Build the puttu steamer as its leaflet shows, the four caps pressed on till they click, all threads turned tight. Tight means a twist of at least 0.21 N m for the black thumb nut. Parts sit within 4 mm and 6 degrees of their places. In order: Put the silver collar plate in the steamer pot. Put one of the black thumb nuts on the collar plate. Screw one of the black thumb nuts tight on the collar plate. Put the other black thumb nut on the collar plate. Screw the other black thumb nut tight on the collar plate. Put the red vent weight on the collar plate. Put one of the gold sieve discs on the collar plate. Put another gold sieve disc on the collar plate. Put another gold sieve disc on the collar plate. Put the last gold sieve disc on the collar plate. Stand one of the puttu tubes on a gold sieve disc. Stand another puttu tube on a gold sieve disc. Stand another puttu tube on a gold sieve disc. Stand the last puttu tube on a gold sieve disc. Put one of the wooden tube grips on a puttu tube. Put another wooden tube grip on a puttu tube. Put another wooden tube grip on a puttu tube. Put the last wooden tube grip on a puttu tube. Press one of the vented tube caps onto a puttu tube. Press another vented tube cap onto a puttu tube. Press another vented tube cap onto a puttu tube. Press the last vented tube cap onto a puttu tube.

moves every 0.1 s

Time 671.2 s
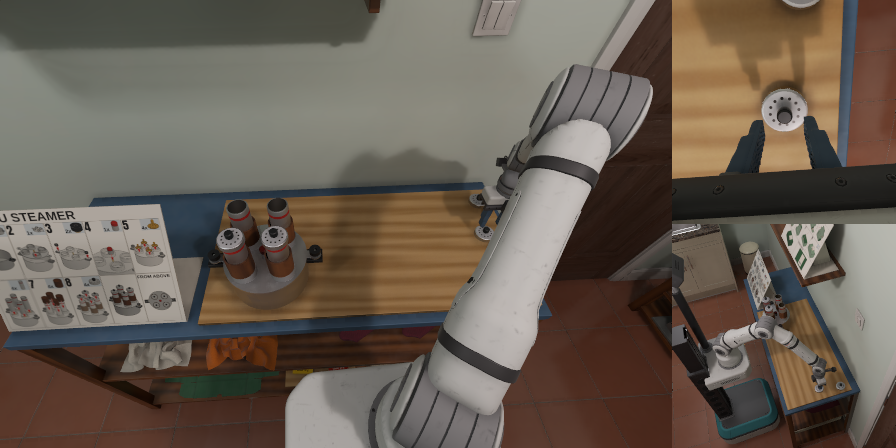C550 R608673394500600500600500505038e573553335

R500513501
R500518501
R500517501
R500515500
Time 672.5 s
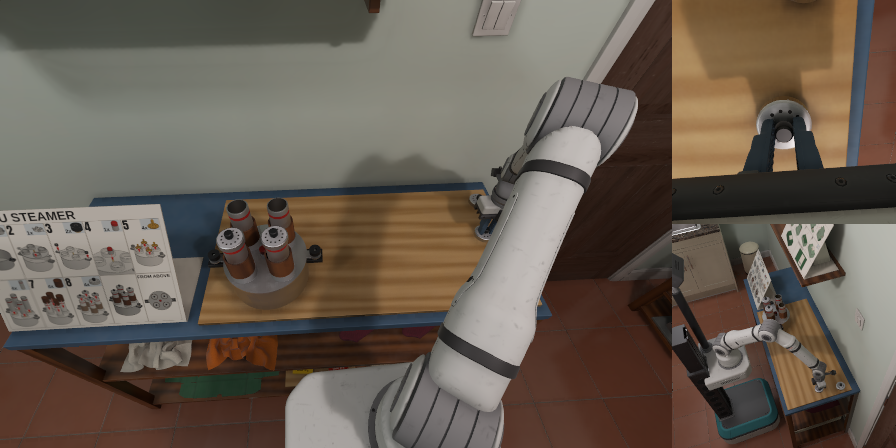C550 R608682394500600500600500505017e575558338

hold
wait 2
R500485500
R499468500
R495453500
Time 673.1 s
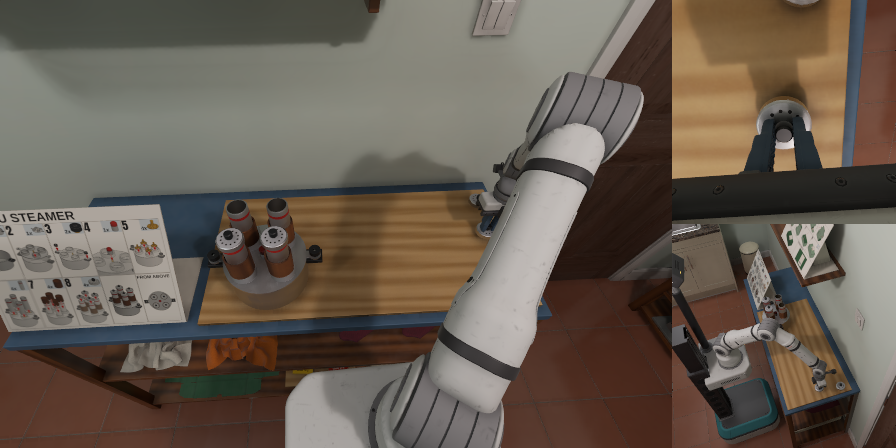C550 R608677394500600500600500505017e574554336

R487450498
R473457497
R459466495
R450474493
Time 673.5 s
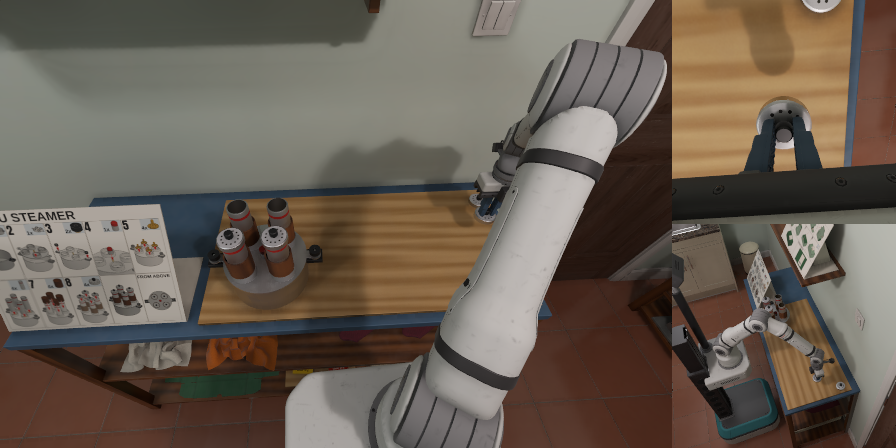C550 R600661393500600500600500505017e565543329

R447478493
R447481493
R446483493
R446483494
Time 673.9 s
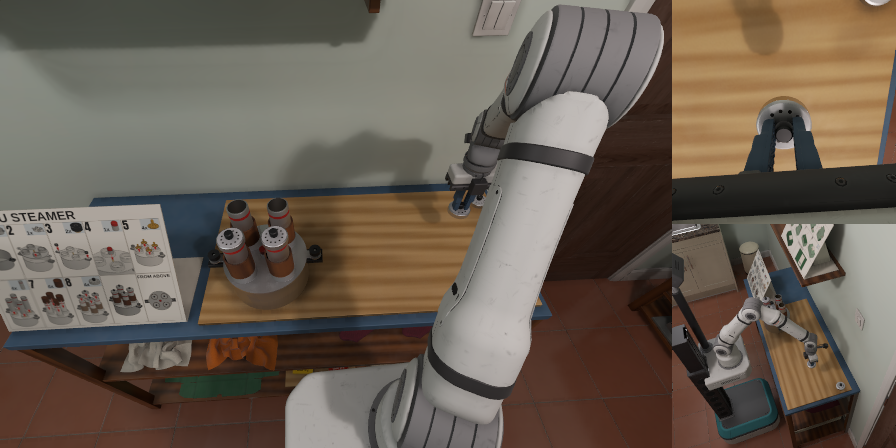C550 R576652390500600500600500505017e553534323

R446483493
R446483493
R446483493
R446483494
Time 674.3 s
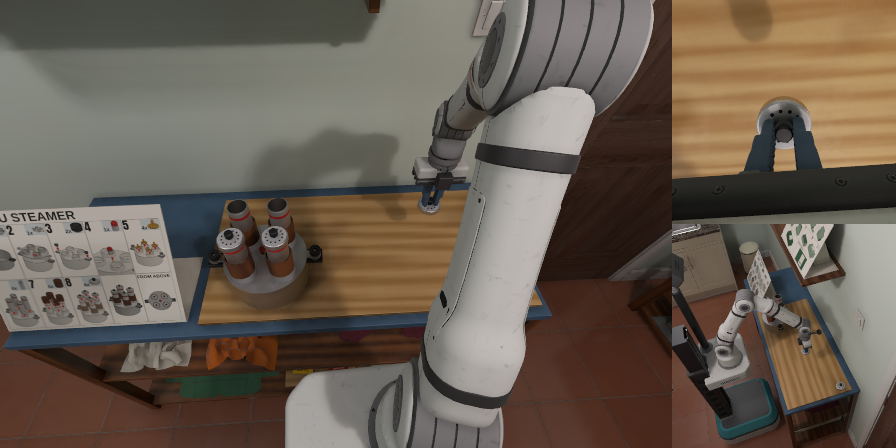C550 R555645387500600500600500505017e542528316

R446484493
R446483493
R446483493
R446483494
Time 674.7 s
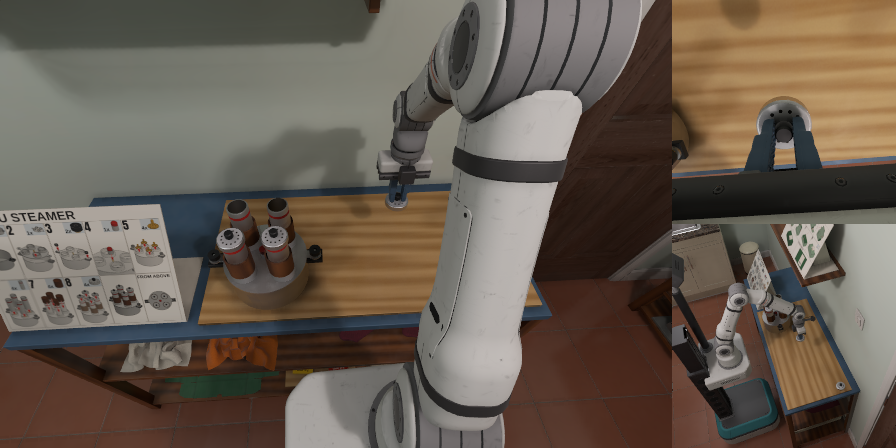C550 R536639385500600500600500505017e533524310

R446484494
R446483493
R446483493
R446483493
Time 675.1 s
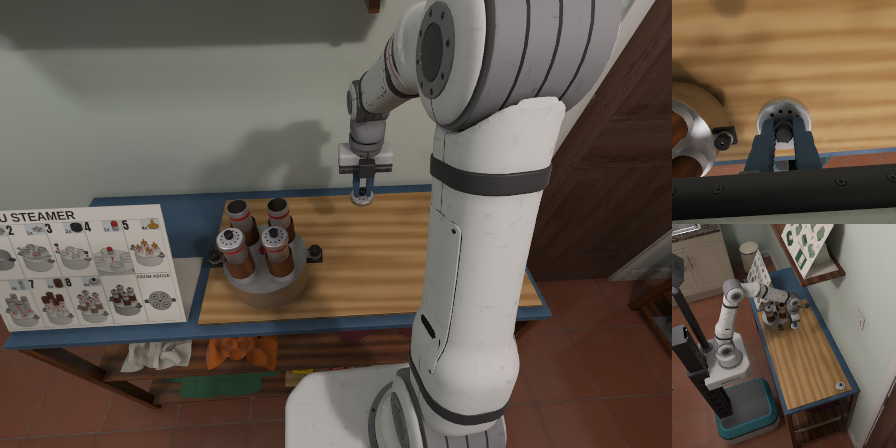C550 R511631381500600500600500505017e526523305

R446484494
R446483494
R446483493
R446483493
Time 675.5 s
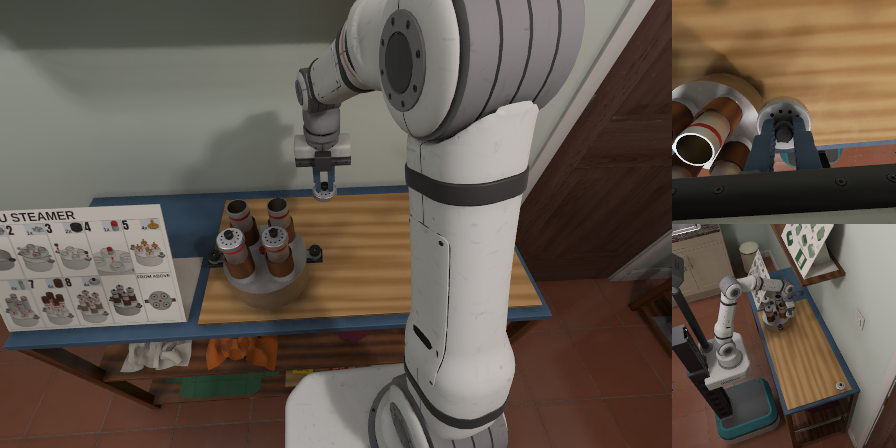C550 R489625379500600500600500505017e519522303

R446484493
R446484493
R446484493501500500500
R446484493
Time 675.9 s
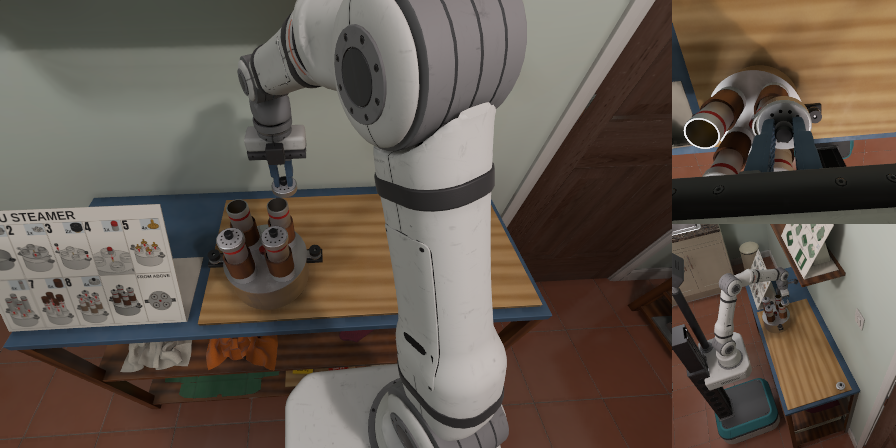C550 R468618376500600500600500505017e512524303

R446486493
R448494493
R454504494
R470514496500500501500
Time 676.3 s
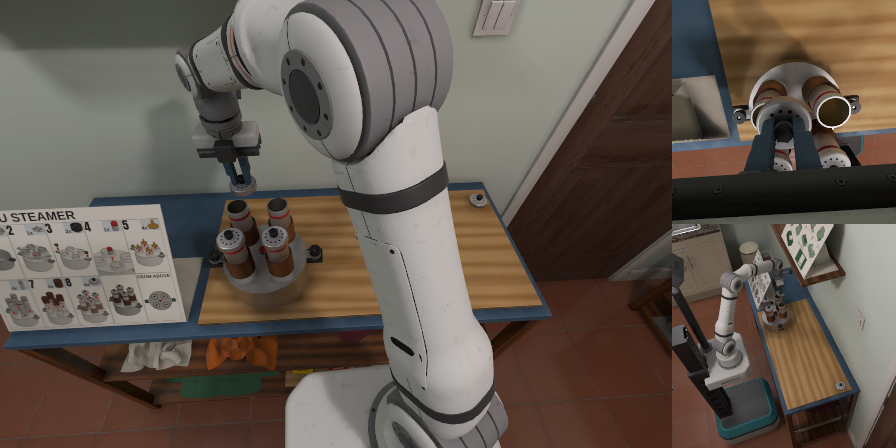C550 R447615373501600500600499505017e502527305

R486519498
R498514499
hold
hold
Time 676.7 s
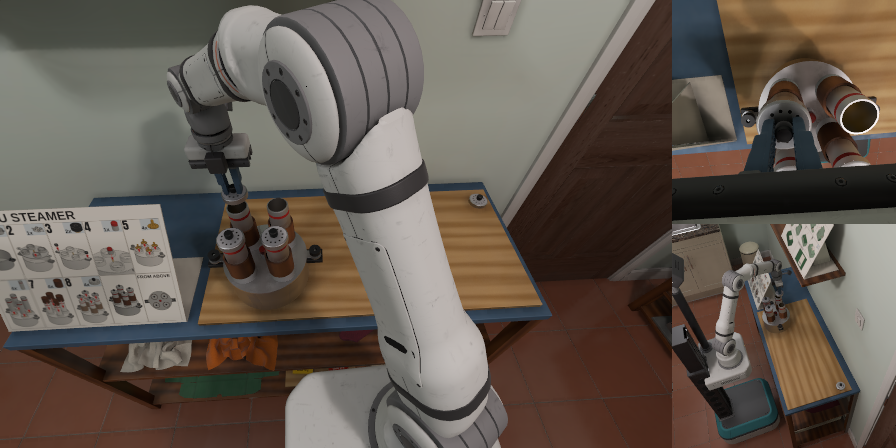C550 R443621372500600500600500505017e500529307

hold
hold
R500506494
R500511488
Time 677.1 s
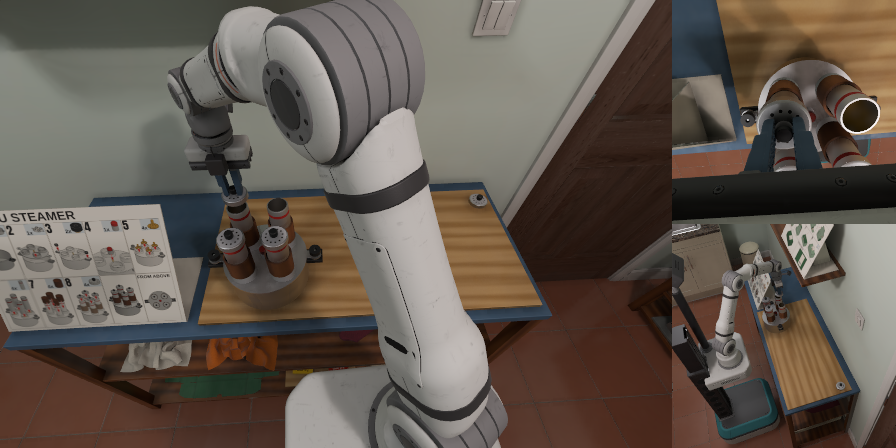C550 R443622371500600500600500505017e500529306

R500512489
R500508495
R500509499
R500510500
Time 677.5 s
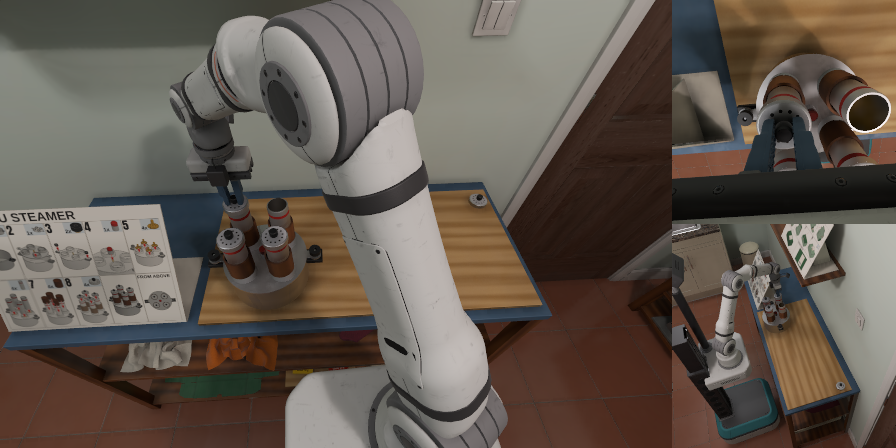C550 R443626369500600500600500505017e499529306

R500508500
R500506500
hold
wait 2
R500505500
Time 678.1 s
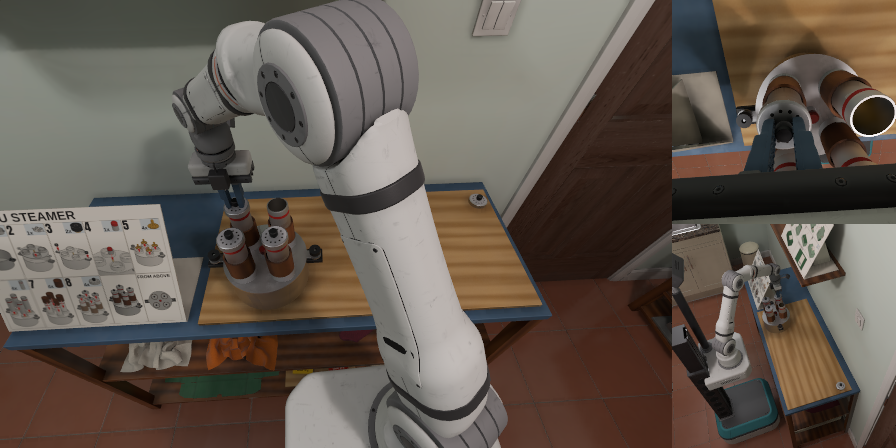C550 R443628369500600500600500505017e499529307

R500508500
R500511500
R500514500
R500516500
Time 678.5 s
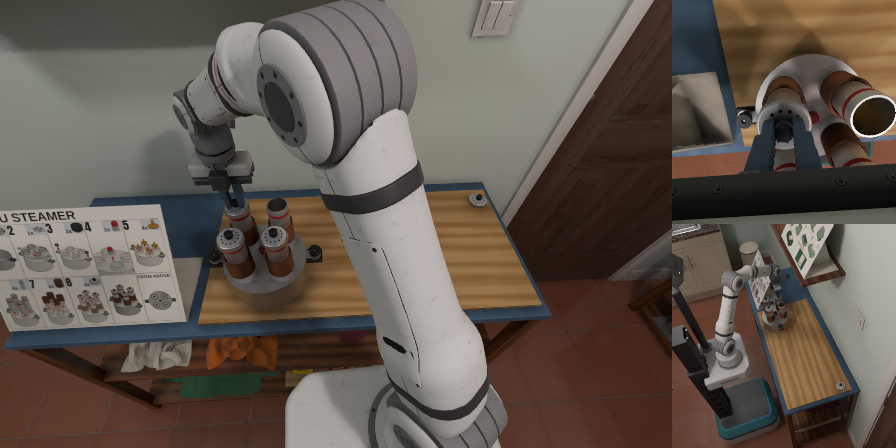C550 R443628369499600501600501505017e498530307

R500517500
hold
hold
R500510500
R500504500
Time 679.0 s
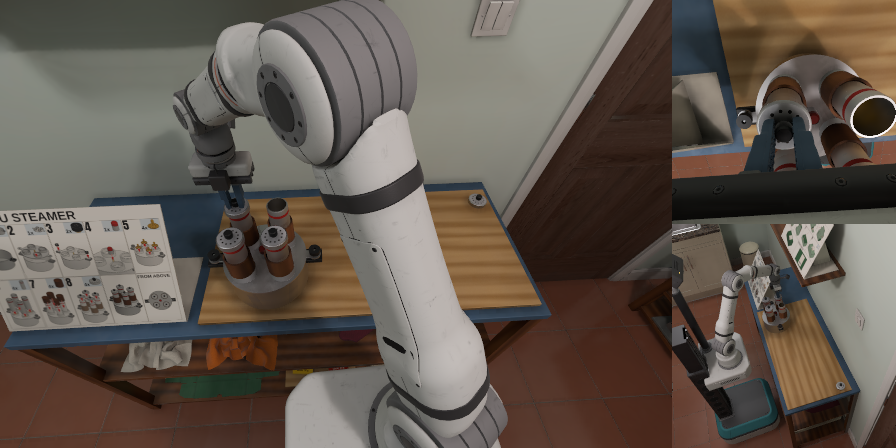C550 R443628369499600501600501505017e498530307

R500501500
R500498500
hold
R500498500
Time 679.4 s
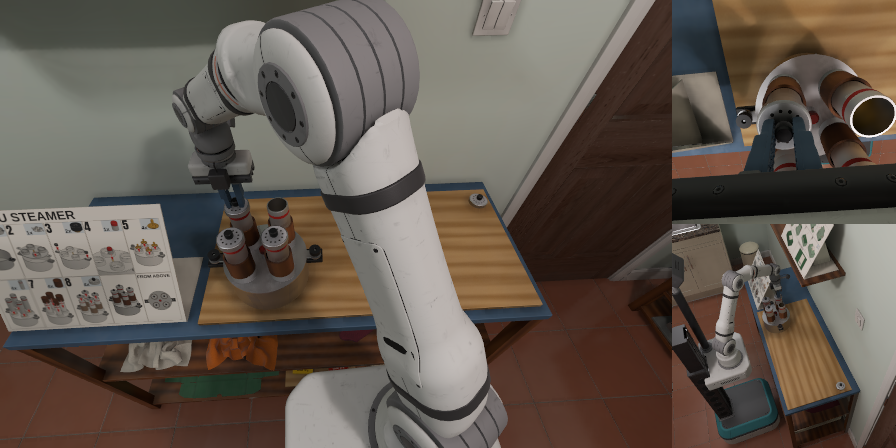C550 R443628369500600500600500505017e499529307

hold
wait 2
R500501500
R500503500500500500516
hold
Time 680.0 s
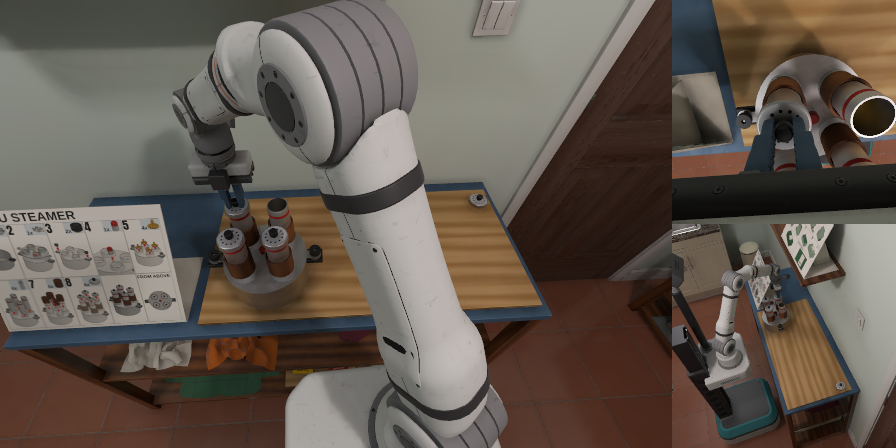C550 R443628369500600501600500505017e499529307

hold
hold
hold
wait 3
R503486501
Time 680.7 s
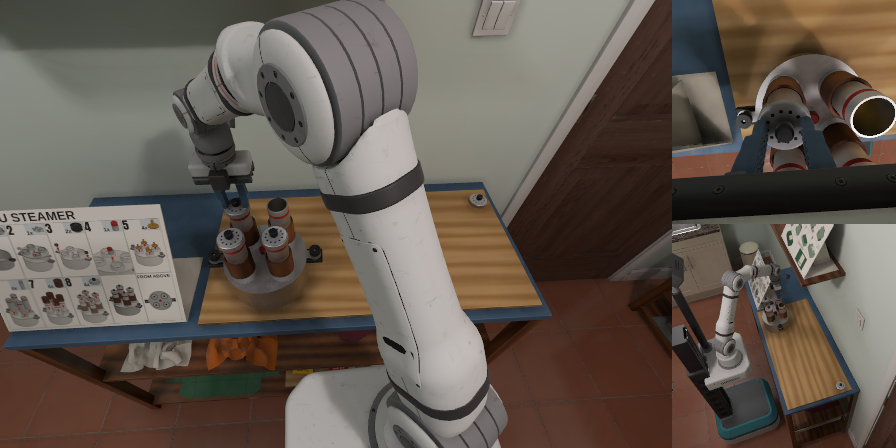C550 R443628369500600500600500505032e499529307

R509472503
R525470508
R541482513
R551497518
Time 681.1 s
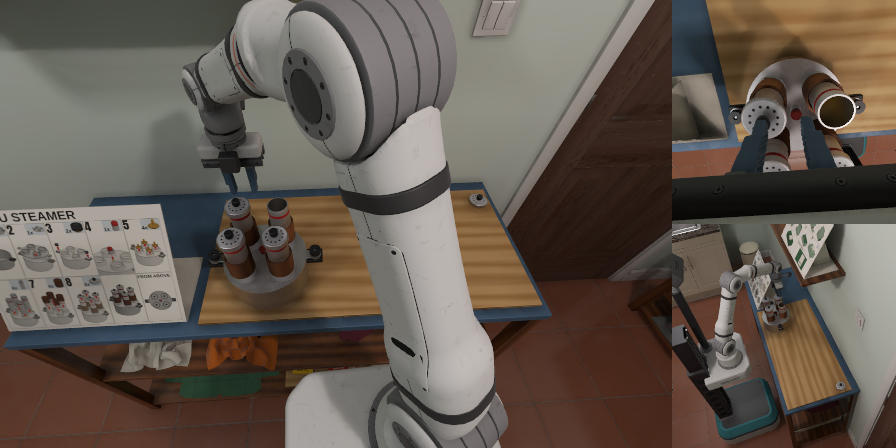C550 R452619372499600501600500505033e505526304

R553508519
R553513518
R552516518
R552516517
